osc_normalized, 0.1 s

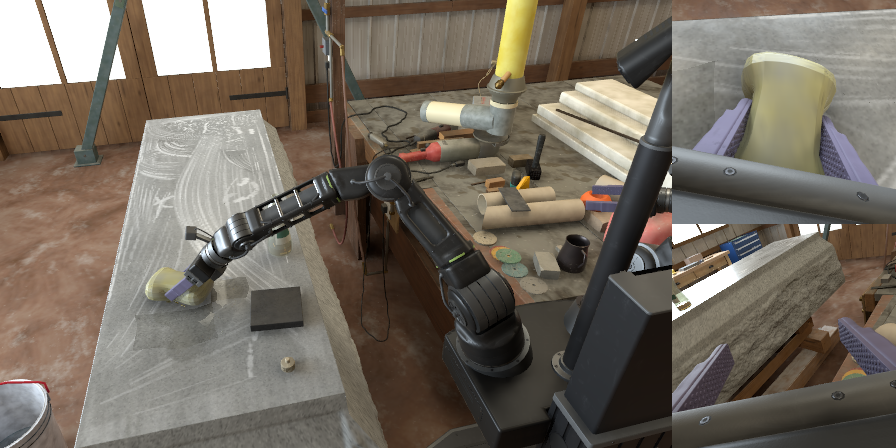R 351 -283 362, 68 70 -24, 70 -71 -10, 110. L 386 825 257, 29 66 -69, 91 -41 -2, 66. Camera -607 652 1052, 81 -18 -56, -23 -97 -1

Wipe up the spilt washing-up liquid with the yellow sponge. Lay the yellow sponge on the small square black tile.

[0.000, 0.000, 0.000, 0.000, 0.000, 0.000, -1.00, 0.077, -0.036, 0.040, 0.000, 0.000, 0.000, -0.18]
